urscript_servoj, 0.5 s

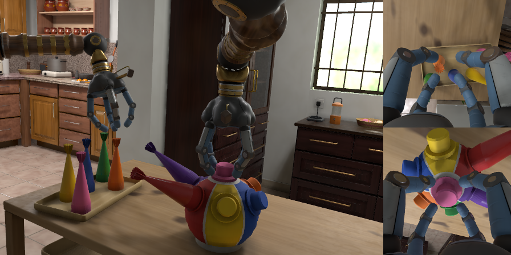R joints 13 64 -92 73 65 -81 -35, 702 55 204, 0 0 -100, -14 99 0, 67, tips 0 -44 179, 44 0 179, 0 43 179, -43 0 179. L joints -81 -51 84 105 72 -82 90, 534 471 236, 17 -38 -91, -14 -92 36, 52, tips 0 36 179, 36 0 179, 0 -36 178, -35 0 179. Torso joints 593. Camera 228 -653 466, 46 87 -19, 89 -46 6
servoj([0.2255, 1.1167, -1.6111, 1.2809, 1.1402, -1.4097, -0.6130]) # right
rq_move(167) # right
set_thumb([0.000, -0.044, 0.179]) # right
set_index([0.044, 0.000, 0.179]) # right
set_middle([0.000, 0.043, 0.179]) # right
set_ring([-0.043, 0.000, 0.179]) # right
servoj([-1.4162, -0.8984, 1.4659, 1.8352, 1.2586, -1.4346, 1.5703]) # left
rq_move(187) # left
set_thumb([0.000, 0.036, 0.179]) # left
set_index([0.036, 0.000, 0.179]) # left
set_middle([0.000, -0.036, 0.178]) # left
set_ring([-0.035, 0.000, 0.179]) # left
set_torso([0.593])

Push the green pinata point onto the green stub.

servoj([0.2265, 1.1181, -1.6094, 1.2847, 1.1400, -1.4134, -0.6035]) # right
set_middle([0.000, 0.044, 0.179]) # right
servoj([-1.4989, -0.9448, 1.5032, 1.8004, 1.0194, -1.5999, 1.4929]) # left
set_ring([-0.035, 0.000, 0.178]) # left
set_torso([0.591])
